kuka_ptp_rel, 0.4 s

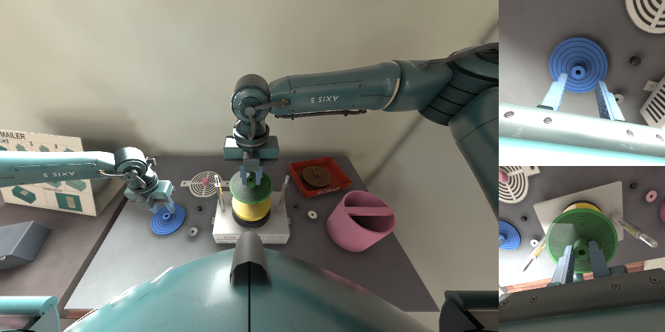R joints 103 17 -97 105 -79 84 87, 381 -4 230, 0 -1 -100, -1 -100 1, 24. L joints 97 60 -123 115 -98 64 55, 385 279 73, 0 0 -100, 0 -100 0, 45. Torso joints 429. Base. Head 0 46. Camera 110 0 558, 70 0 -72, 0 -100 0

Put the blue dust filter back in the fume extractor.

R: GRIP(0.0)
L: PTP_REL {A1 -1.20, A2 0.25, A3 -0.40, A4 -1.06, A5 -0.78, A6 -1.19, A7 -0.86}
